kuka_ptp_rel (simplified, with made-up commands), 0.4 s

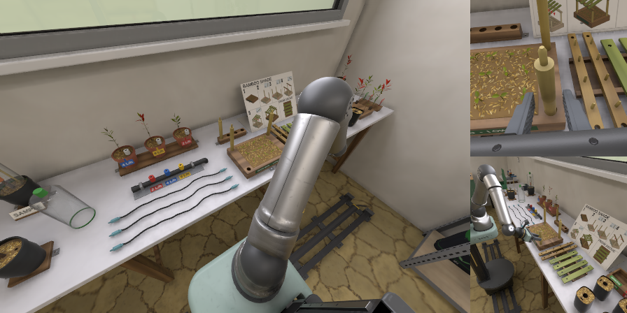R joints 56 34 -21 111 88 63 44, 364 -462 110, 83 -2 -56, -2 -100 0, 35. Torso joints 469. Base. Camera 0 108 660, 58 -36 -73, -53 -85 0

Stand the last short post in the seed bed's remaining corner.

PTP_REL {A1 0.24, A2 -5.08, A3 -1.16, A4 2.58, A5 -8.77, A6 5.25, A7 0.03}
